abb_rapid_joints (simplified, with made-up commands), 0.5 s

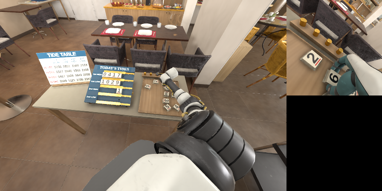R joints 15 45 64 24 -52 35, 447 -653 22, 0 0 -100, 71 -71 0, 37, tips 15 20 124, 24 72 125, 6 72 125, -10 40 66, -21 39 59. Torso joints 359. Base. Head -40 50. Camera 64 -56 674, 47 -41 -78, -64 -77 2
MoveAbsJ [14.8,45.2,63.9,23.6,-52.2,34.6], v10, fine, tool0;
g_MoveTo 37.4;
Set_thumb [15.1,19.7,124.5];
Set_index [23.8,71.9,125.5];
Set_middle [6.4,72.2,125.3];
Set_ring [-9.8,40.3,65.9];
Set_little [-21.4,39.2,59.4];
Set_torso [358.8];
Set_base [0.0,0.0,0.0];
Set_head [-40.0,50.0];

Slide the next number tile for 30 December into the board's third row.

MoveAbsJ [14.0,46.4,66.0,24.5,-53.6,35.4], v20, fine, tool0;
g_MoveTo 20.9;
Set_thumb [16.1,31.5,122.5];
Set_index [22.8,66.4,124.1];
Set_middle [6.4,66.7,124.0];
Set_ring [-9.7,40.2,60.4];
Set_little [-19.9,39.2,55.1];
Set_head [-39.8,49.9];
